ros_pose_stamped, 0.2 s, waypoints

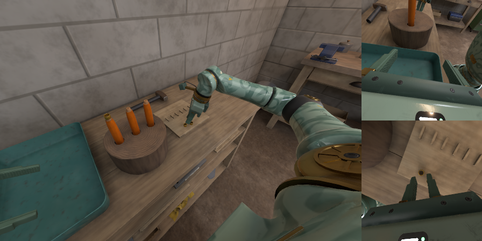R 524 -339 60, 23 23 -95, 69 -73 -1, 25. L 470 164 147, 1 -91 -42, -100 1 -3, 110. Base. Head -36 43. Camera 184 -48 464, 59 -43 -68, -58 -81 0
right_pose: {position: {x: 0.5236, y: -0.3392, z: 0.0598}, orientation: {x: -0.917, y: -0.364, z: -0.151, w: 0.066}}
right_gripper: {position: 0.0246}
left_pose: {position: {x: 0.4700, y: 0.1640, z: 0.1473}, orientation: {x: 0.588, y: -0.605, z: 0.388, w: 0.371}}
left_gripper: {position: 0.1100}
base: {forward: 0.0000, left: 0.0000, turn_left: 0.000}
head: {pan: -0.623, tilt: 0.749}

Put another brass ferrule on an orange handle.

right_pose: {position: {x: 0.5252, y: -0.3376, z: 0.0573}, orientation: {x: -0.917, y: -0.364, z: -0.151, w: 0.066}}
